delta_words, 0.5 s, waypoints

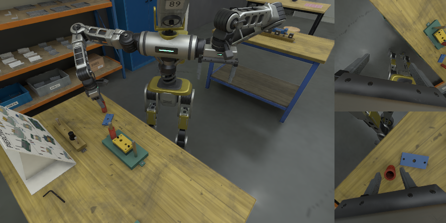R -377 707 855, 21 97 8, 32 0 -95, 52. L 189 387 629, 0 100 0, -98 0 19, 110. Base. Camera 776, 1 67 74, 100 -1 0

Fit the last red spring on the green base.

R down 17 tipnear 1 L right 0 B500500500
